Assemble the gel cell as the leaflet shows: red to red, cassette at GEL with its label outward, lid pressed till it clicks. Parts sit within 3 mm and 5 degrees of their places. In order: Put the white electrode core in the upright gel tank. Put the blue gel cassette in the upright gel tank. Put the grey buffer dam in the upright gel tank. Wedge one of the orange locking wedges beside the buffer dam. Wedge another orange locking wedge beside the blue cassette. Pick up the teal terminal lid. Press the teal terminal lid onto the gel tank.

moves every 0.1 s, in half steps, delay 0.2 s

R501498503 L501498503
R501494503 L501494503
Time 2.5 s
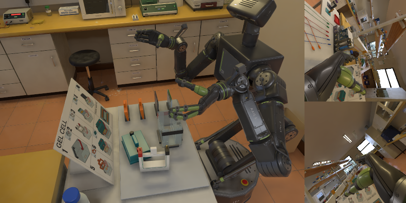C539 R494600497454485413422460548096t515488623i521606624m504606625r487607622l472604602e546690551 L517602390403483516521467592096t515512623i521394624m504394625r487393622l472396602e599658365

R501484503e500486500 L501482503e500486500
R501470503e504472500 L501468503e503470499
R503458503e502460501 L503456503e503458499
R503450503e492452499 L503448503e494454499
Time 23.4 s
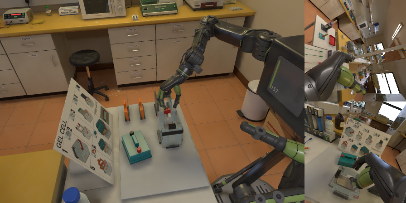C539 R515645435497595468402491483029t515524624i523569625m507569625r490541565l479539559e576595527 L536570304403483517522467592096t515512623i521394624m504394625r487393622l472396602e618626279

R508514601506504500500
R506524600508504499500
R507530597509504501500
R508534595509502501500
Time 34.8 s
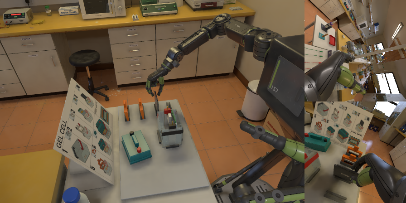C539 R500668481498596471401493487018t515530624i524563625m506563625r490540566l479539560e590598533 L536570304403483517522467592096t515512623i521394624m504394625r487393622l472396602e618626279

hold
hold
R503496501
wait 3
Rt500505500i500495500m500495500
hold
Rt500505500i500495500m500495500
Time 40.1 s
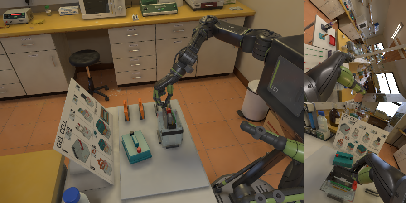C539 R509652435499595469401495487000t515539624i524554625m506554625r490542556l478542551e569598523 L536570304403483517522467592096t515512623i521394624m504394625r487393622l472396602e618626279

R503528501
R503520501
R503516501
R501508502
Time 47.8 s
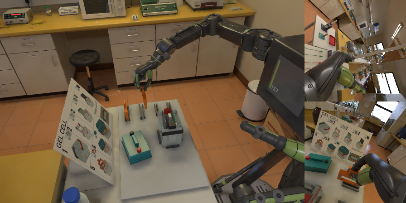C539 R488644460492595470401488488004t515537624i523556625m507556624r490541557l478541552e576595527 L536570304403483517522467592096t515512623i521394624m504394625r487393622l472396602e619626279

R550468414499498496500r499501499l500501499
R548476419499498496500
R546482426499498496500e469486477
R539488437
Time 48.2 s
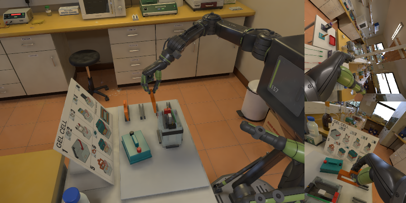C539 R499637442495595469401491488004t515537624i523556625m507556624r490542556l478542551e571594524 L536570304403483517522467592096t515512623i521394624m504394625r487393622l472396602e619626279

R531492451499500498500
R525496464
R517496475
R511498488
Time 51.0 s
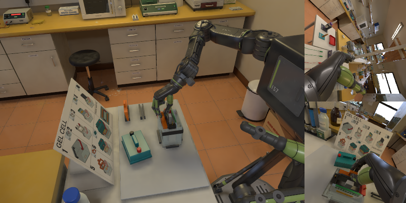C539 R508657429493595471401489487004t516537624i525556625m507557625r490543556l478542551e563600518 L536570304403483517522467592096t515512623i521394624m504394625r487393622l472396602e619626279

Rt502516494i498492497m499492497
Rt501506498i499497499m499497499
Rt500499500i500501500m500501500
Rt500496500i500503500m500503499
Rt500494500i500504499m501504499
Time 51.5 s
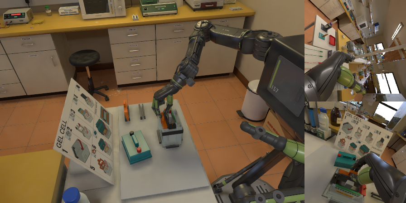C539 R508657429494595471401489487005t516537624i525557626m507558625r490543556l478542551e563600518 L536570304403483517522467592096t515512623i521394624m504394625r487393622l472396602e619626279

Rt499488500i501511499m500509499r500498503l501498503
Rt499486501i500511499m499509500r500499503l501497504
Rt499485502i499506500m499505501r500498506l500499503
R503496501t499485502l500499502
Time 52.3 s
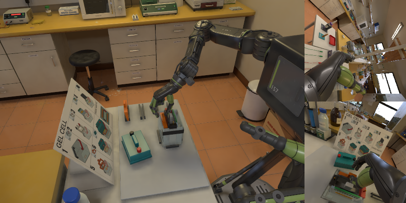C539 R508655429494595471401490487031t515522624i524568625m507568625r490541563l478540556e563599518 L536570304403483517522467592096t515512623i521394624m504394625r487393622l472396602e619626279

R474434522504500501500t500508500r500500502l500500502
R450446543511500500500t500507500l500500502
R433470557518500498500e496474495
R426494562527498497500
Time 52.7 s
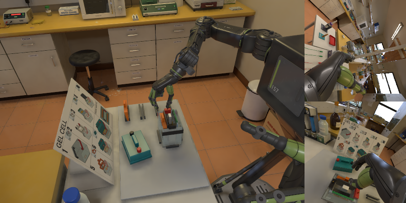C539 R504642432493596473401490487029t515523625i524567626m507568625r490541565l478540558e565594519 L536570304403483517522467592096t515512623i521394624m504394625r487393622l472396602e619626279

R425510563531498498500
R426520560534500499500
R426528560535500498500
R430534559535500498500
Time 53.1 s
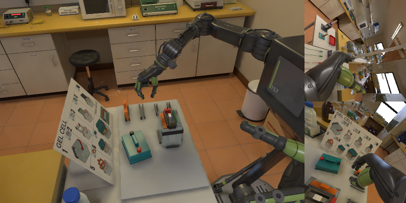C539 R487642446496600493401495485027t515526625i524567626m507568625r490541566l478540559e560591515 L536570304403483517522467592096t515512623i521394624m504394625r487393622l472396602e618626279

R431542558535502498500
R433546556534502499500e463502456
R441548550525500500500
R451546543518500502500
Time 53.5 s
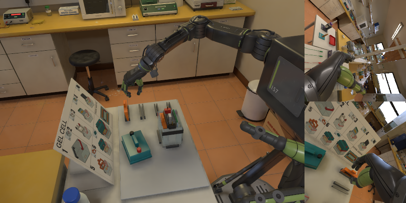C539 R471650459498598519401501485027t515526625i524567626m507568625r490541566l478540559e552592506 L536570304403483517522467592096t515512623i521394624m504394625r487393622l472396602e618626279

R466544531511500502500
R478540521
R489530512503500501500
R498518505
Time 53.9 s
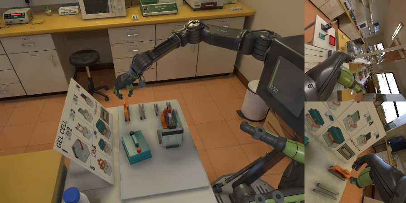C539 R461660468498595530401503485027t515526625i524567626m507568625r490541566l478540559e548596501 L536570304403483517522467592096t515512623i521394624m504394625r487393622l472396602e619626279

R501508502
hold
hold
hold
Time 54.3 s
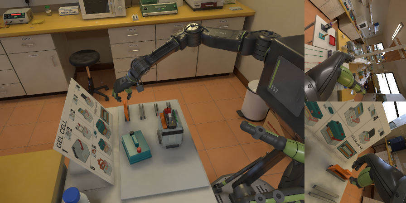C539 R460664469498595531401503485027t515526625i524567626m507568625r490541566l478540559e547597500 L536570304403483517522467592096t515512623i521394624m504394625r487393622l472396602e619626279

hold
R502496499
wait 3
R503508501t500506500i500494500m500495500
R503520503
R503526503t500506500i500493500m500495500
R501524502t500506500i500493500m500495500
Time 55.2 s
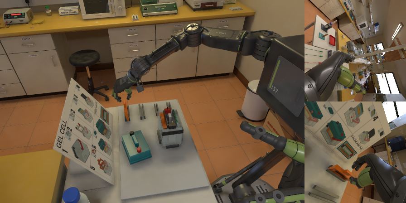C539 R460666469498595531401503485021t515528625i524564626m507565625r490541566l478540559e547598500 L536570304403483517522467592096t515512623i521394624m504394625r487393622l472396602e619626279

R500514500t500505500i500493500m500495500
Rt500506500i500493500m500495500
Rt500501499i499498499m500495500
R504498501t500501499m500495500
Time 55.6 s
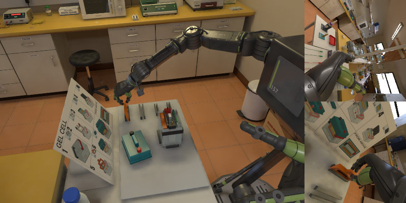C539 R460670469498595531401503485008t515534625i524557626m507559625r490541566l478540559e547600499 L536570304403483517522467592096t515512623i521394624m504394625r487393622l472396602e619626279

Ri499499499
Rt501513497i499492498m499497498
R503496501t502522493i498489497m499494496r500500497l501500498
R503486501t503527489i497486495m499491494
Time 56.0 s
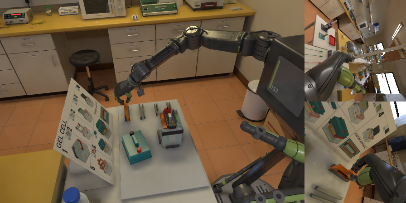C539 R460670469498595531401503485007t515533625i524556626m507555626r490541566l478540559e547600499 L536570304403483517522467592096t515512623i521394624m504394625r487393622l472396602e619626279

R502474499t503526490r500500497l501500497
R502468499t503525490m499490495r500500497
R502468499l500500498
R503478501r500500497l500500498
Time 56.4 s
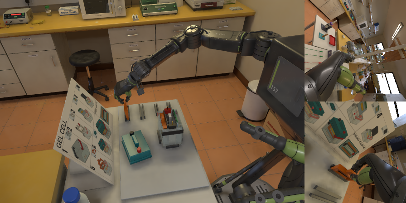C539 R460667469498595531401503485004t515536625i524555626m507556625r490541563l479540556e548598500 L536570304403483517522467592096t515512623i521394624m504394625r487393622l472396602e619626279

hold
Rr500501497l500501498
hold
R502494499r500501498l500501498
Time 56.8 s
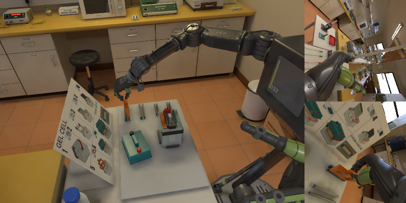C539 R460663469498595531401503485004t514536625i524555626m506556625r490541559l478540553e548598501 L536570304403483517522467592096t515512623i521394624m504394625r487393622l472396602e619626279

R502482499501494502500e498488501
R504470499501488502500r500501498l500501498
R506464500498478501500
R506462500498470501500
R508460499500464500500
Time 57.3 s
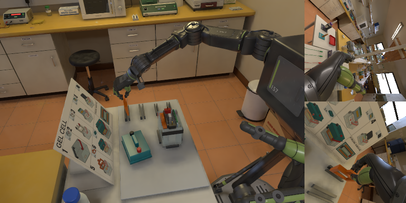C539 R460660469495595531402502479004t514536625i524555626m506556625r490542557l478541551e549595503 L536570304403483517522467592096t515512623i521394624m504394625r487393622l472396602e619626279

R511460496500462500500
R513460495500462500500
R513460495500462500500
R516460492498462501500
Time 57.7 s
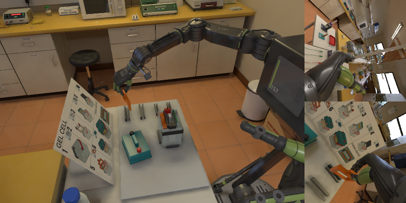C539 R462651468487595528412502453004t514536625i524555626m506556625r490542556l478542551e553593508 L536570304403483517522467592096t515512623i521394624m504394625r487393622l472396602e619626279

R518462491498462501500
R520464491501462502500
R522466490501462502500
R526468489500462500500e512492511
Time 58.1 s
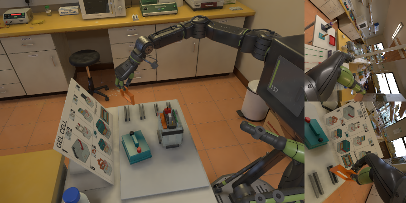C539 R464644466480595523429502430004t514536625i524555626m506556625r490542556l478542551e557592512 L536570304403483517522467592096t515512623i521394624m504394625r487393622l472396602e619626279

R526468489500462500500
R527470486500462500500
R530476487500462500500t503524490r499501500
R531478487500462500500
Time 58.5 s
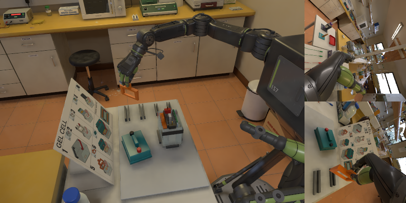C539 R469637464473595516451501413004t514536625i524555626m506556625r490542556l478542551e559591514 L536570304403483517522467592096t515512623i521394624m504394625r487393622l472396602e619626279

R533478484500462500500
R532478482500462500500
R532482482500462500500
R532484482500462500500
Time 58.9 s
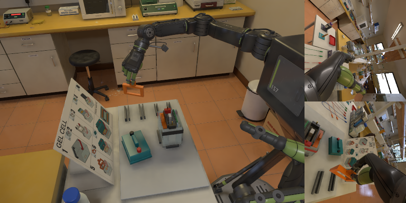C539 R476633460470595508479501402004t514536624i524555626m506556625r489543556l478542551e560592515 L536570304403483517522467592096t515512623i521394624m504394625r487393622l472396602e619626279

R534486482499462498500
R536488483499462498500
R534488482500462500500e490494491
R534490482500462500500
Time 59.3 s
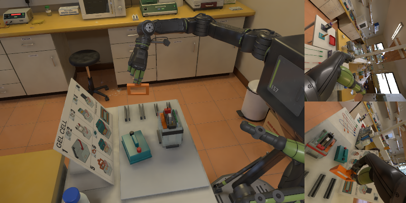C539 R482630456469595499507501400004t514536624i524555626m506556625r489543556l478542551e559592514 L536570304403483517522467592096t515512623i521394624m504394625r487393622l472396602e619626279

R536490481500462500500
R536492481500462500500
R536494481500462500500
R534496482500462500500
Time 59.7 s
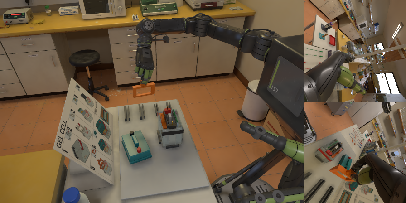C539 R490628452470595490536501407004t514536624i524555626m506556625r489543556l478542551e558592513 L536570304403483517522467592096t515512623i521394624m504394625r487393622l472396602e619626279

R534496482500462500500
R534498482499462498500
R535498479499462498500e488496485
R533500480500462500500
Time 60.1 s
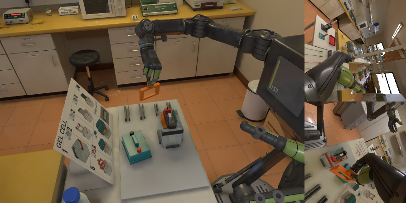C539 R497627447475595482561501421004t514536624i524555626m506556625r489543556l478542551e555593510 L536570304403483517522467592096t515512623i521394624m504394625r487393622l472396602e619626279

R534500482500462500500
R536502481500462500500
R533502480500462500500
R533504480500462500500
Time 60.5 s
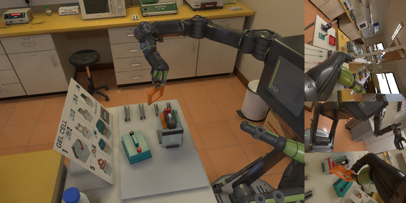C539 R505628443481595475581501442004t514536624i524555626m506556625r489543556l478542551e552592507 L536570304403483517522467592096t515512623i521394624m504394625r487393622l472396602e619626279

R534504482500464500500
R534504482500462500500e487498481
R532506482500462500500e484498478
R531506480500464500500e483502476
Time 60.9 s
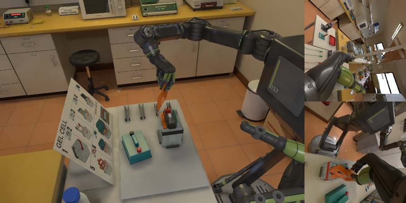C539 R512629439489595471595501467004t514536624i524555626m506556625r489543556l478542551e550593503 L536570304403483517522467592096t515512623i521394624m504394625r487393622l472396602e619626279

R533508480502464499500e486504477
R532508482502466499500e486504477
R526508484500470500500t503523491m499489494e489500481
R523510488500474500500
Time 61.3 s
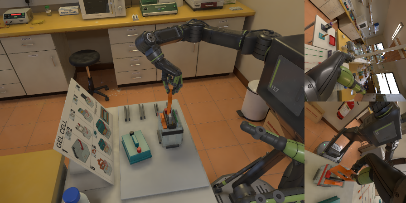C539 R519631434498595469600501495004t514536624i524555626m506556625r489543556l478542551e547593499 L536570304403483517522467592096t515512623i521394624m504394625r487393622l472396602e619626279

R520508491500480500500
R516508492500488500500
R513510493500492500500
hold
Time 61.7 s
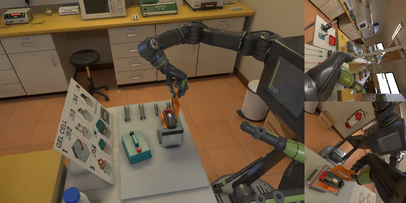C539 R524633432503595470599500513004t514536625i524555626m506556625r489543556l478542551e545594496 L536570304403483517522467592096t515512623i521394624m504394625r487393622l472396602e618626279

hold
R503498501
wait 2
R504502501502502499500
R506504498504502499500
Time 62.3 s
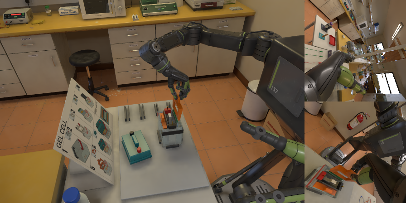C539 R525635431504595470599500515004t514536625i524555626m506556625r489543556l478542551e545594496 L536570304403483517522467592096t515512623i521394624m504394625r487393622l472396602e618626279

R506506498506502498500
R506508500506502498500
R506512500504502499500
R504520499
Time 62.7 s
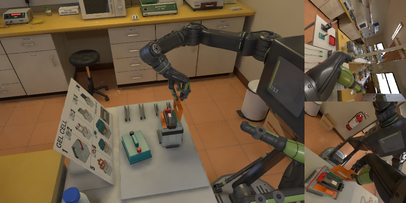C539 R526636431505596473599499513004t514536625i524555626m506556625r489543556l478542551e545595495 L536570304403483517522467592096t515512623i521394624m504394625r487393622l472396602e618626279

R498532501502500499500
R494542500
R494548500
R496552501e498518494
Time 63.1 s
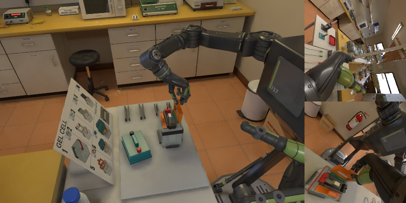C539 R525643430506597475599498513004t514536625i524555626m506556625r489543556l478542551e544598494 L536570304403483517522467592096t515512623i521394624m504394625r487393622l472396602e618626279

R498546501
R498538501
R501530502
R501520502
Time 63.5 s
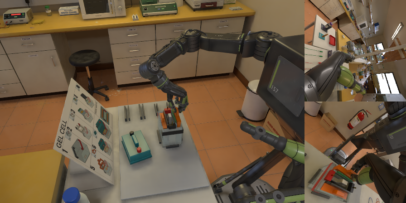C539 R524654430506597475599498513004t514536625i524555626m506556625r489543556l478542551e544602493 L536570304403483517522467592096t515512623i521394624m504394625r487393622l472396602e619626279

R503510501
hold
hold
hold
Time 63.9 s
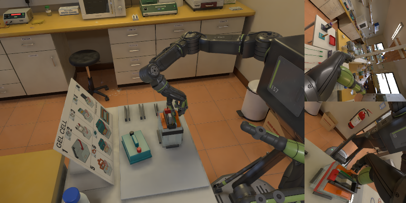C539 R524657430505597474599498513004t514536624i524555626m506556625r489543556l478542551e544604493 L536570304403483517522467592096t515512623i521394624m504394625r487393622l472396602e619626279

Rt502517494i498489496m500491496
Rt501506499i499496499m500497499
Rt500499500i500501500m500501500
Rt500497500i500503500m499503500
Rt500495500i500506500m499505500
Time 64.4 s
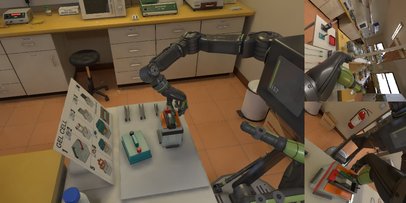C539 R524657430505597474599498513006t514535625i524556627m506557626r489543556l478542551e544604493 L536570304403483517522467592096t515512623i521394624m504394625r487393622l472396602e619626279

Rt501488500i499513500m500512500r500498503l500499504
Rt501487500i499511499r500498506l500499503
Rt502488500i500506499m501505500r500499504l501498506
Rt501495500i500500499r500500502l501499503
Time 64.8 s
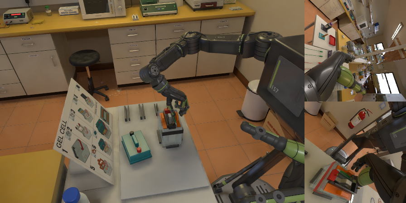C539 R524657430505597474599498513025t514528624i523567626m506568626r490541559l478541553e544604493 L536570304403483517522467592096t515512623i521394624m504394625r487393622l472396602e619626279

Rm500498500r500500502l500500503
R501496502i500499500l500500502
R501480502t501498501r500500502
R501462502r500500502
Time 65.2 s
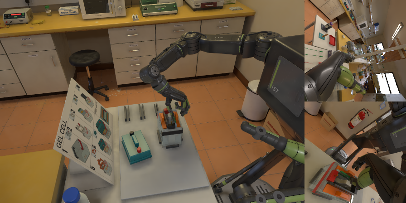C539 R524657430505597475599498513027t515525624i523567625m506568626r490541562l478540557e544604493 L536570304403483517522467592096t515512623i521394624m504394625r487393622l472396602e619626279

R501444502500504500500t500501501r500500502l501500501
R503436501500508500500t500502500r500500502l501500501e499470504
R500444500500520500500t500502500e504472511
R497458499500532500500r500499501
